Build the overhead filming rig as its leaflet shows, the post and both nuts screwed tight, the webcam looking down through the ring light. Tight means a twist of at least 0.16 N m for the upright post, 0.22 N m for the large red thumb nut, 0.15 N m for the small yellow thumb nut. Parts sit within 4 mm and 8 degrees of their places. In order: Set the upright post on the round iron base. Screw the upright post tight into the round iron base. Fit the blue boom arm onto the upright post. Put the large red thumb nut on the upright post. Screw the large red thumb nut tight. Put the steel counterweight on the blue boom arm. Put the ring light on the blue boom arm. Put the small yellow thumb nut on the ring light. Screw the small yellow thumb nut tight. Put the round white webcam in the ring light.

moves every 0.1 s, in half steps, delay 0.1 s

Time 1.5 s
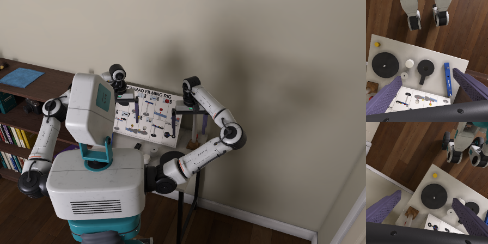C538 R517728525500600500400500491128e555677463 L437725540500600500400500491128e376687506

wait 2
R503500499
R506500496501504503500
R509500495501506503500
R512500492501506503500e507506485
R515500491500508504500e509506480
R516500490501510507500e512512479
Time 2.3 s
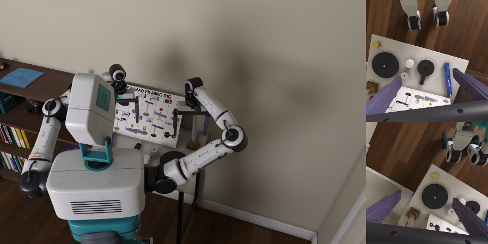C538 R518728525499600501400499494128e556678460 L437725540500600500400500491128e376687506

R518502489501512507500e514518478
R517506486501512507500e517524477
R517506486500514509500e518526475
R516508485501514512500e518530475
R514510484501512513500e520534476
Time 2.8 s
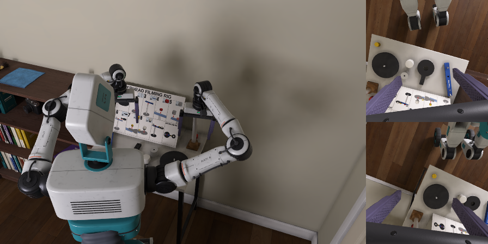C538 R523729521491600503401490506128e561684454 L437725540500600500400500491128e376687506

R509514484501512513500e519538478
R507516485500512515500e517542481
R501518487498510514500e517544488
R494518489497508516500e516546494
R486518492497506516500e514548498
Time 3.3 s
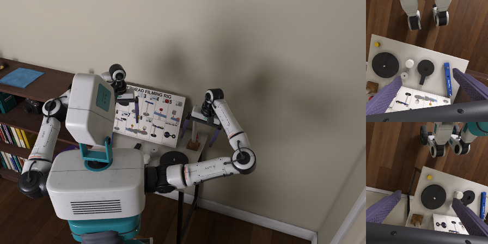C538 R526732517478597505404478516128e566696448 L437725540500600500400500491128e376687506

R481518494497504516500e512548503
R474518495497502516500e510552511
R468516499497498516500e508552521
R462514501496496514500e507550529
R456512500495494511500e503542537
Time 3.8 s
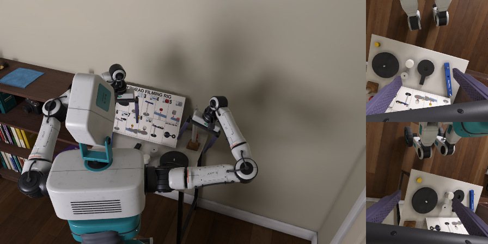C538 R519738516461592504410461521128e569710450 L437725540500600500400500491128e376687506

R453508501496490509500e499536541
R451506502497490507500e495532544
R449502501498488504500e494522548 Le500502500
R450498499499486502500e490512551
R445492499499486497500e488504556 Le502500501
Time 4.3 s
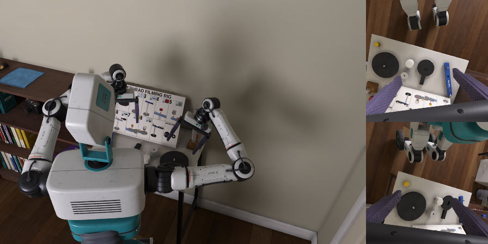C538 R507740516455589497412455515128e569719461 L437725540500600500400500491128e376687506

R450494499498486495500e483496552
R458492496501486494500e485488548 Le498498499
R460492495502488490500e483482543
R463490494503488488500e481476542
R468490494502490486500e481466537
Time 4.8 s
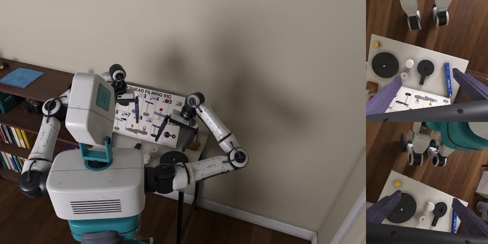C538 R494738515461592492408461503128e564717476 L437725540500600500400500491128e376687507

R475490493503492484500e481464533
R481490494505492485500e481464527
R485492495505494485500e480464524
R489492495506496483500e479462521
R492492494506496483500e483460514
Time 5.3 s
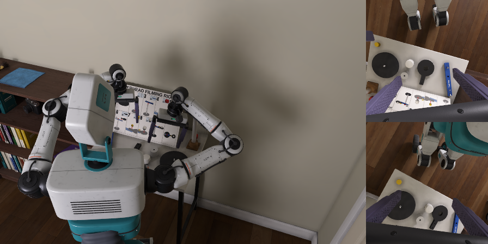C538 R487735513476597492403476494128e559708485 L437725540500600500400500491128e376687506

R494492495505498485500e482460510
R497492497505500485500e484462506
R499494497504500486500e487470505
R501494498505500489500
R503494499505500489500e489474500
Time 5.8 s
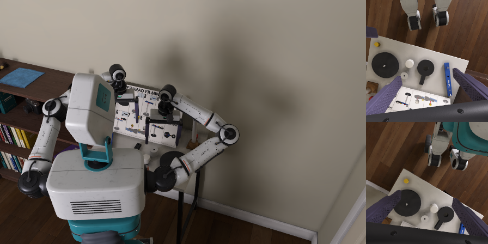C538 R486734512491600496401491492128e554697488 L437725540500600500400500491128e376687506

R503496499504502491500
R500496500503502493500
R500498500e496488498
R500498500501500498500
hold
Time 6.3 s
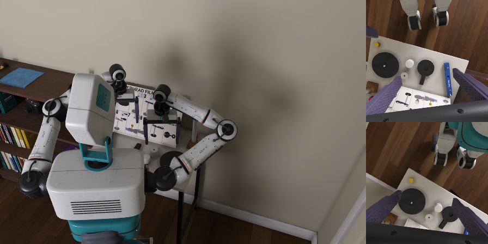C538 R486732512500600500400500493128e552692488 L437725540500600500400500491128e376687506

hold
R500498500
R500490500e501490498 L500490500e500490500
R500474500e501472498 L500472500e500474500
R500460500e500460500 L500458500e500460500
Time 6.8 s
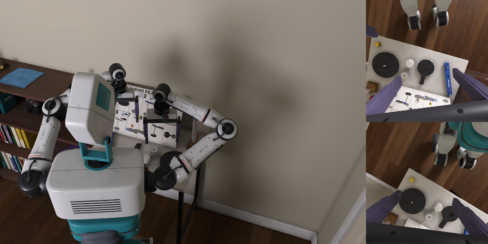C538 R486730512500600500400500493128e552691488 L437724540500600500400500491128e376686506

R500456500e500458500 L500456500e500456500
R500462500e500460500 L500462500e499460502
R500474500e500472500 L500476500e499474502
L500492500
hold
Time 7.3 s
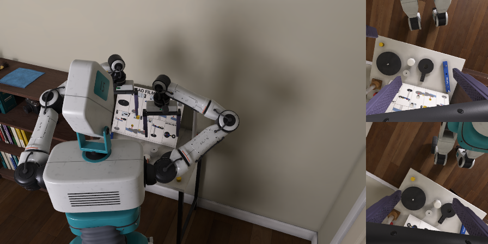C538 R486721512500600500400500493128e552680488 L437714540500600500400500491128e376676506

hold
hold
hold
R500500500 B501500497
B503500488
B506500472
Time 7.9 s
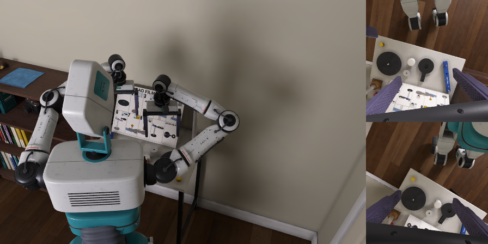C538 R487721512500600500400500494128e552681488 L438714540500600500400500492128e376676507

R503500499 L502500501 B510500456
B513499444
L502500501 B515499437
L503500499 B515499434
B515499435
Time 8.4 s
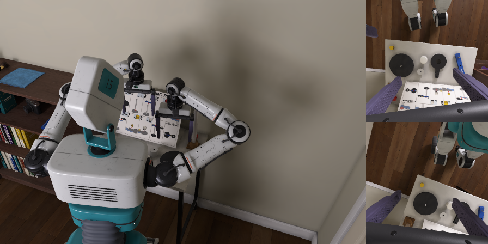C538 R502721506500600500401500513128e561681472 L459714543500600500401500511128e391676521

B514499440
B512500449
R500500500 B509500462
L497500501 B505500478
L497500501 B502500496
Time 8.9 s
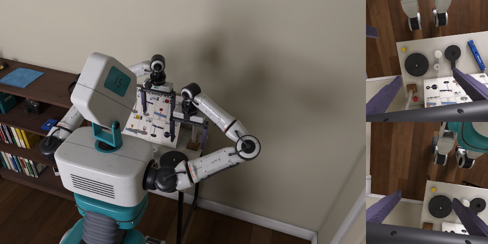C538 R516721498500600500405500532128e567681451 L481714543500600500405500530128e411676535

R497500501 B502500513
B506500529
R498500504 L498500504 B510500544
B513500555
L497500501 B515501563
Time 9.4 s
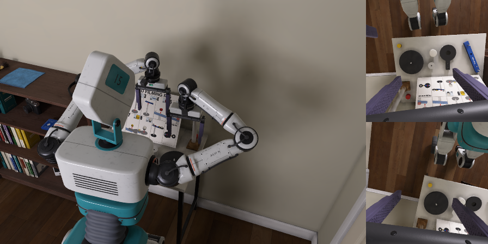C538 R512721507500600500403500525128e567681463 L474714548500600500403500523128e405676536

L498500499 B516501567
B515501566
B514501560
B511501550
R500500500 B508500537
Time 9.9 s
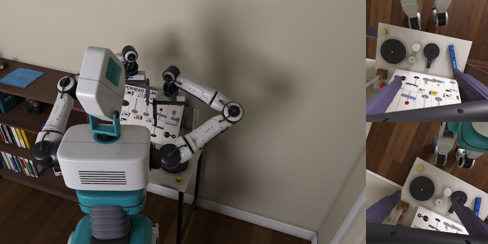C538 R493721534500600500400500498128e559680503 L446714564500600500400500496128e385676534

B505500521
hold
R503500499 L503500499
hold
hold
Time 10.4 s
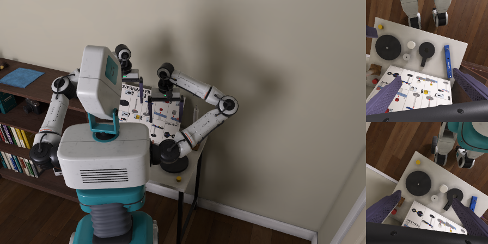C538 R489721538500600500400500493128e555681514 L440714566500600500400500491128e379676533

hold
hold
hold
R513496515500508500460 L477500503500494500500e477492496
R525492531500518500460 L450498508500488500500e451482491
R539488546500528500460 L424498512500482500500e430472484
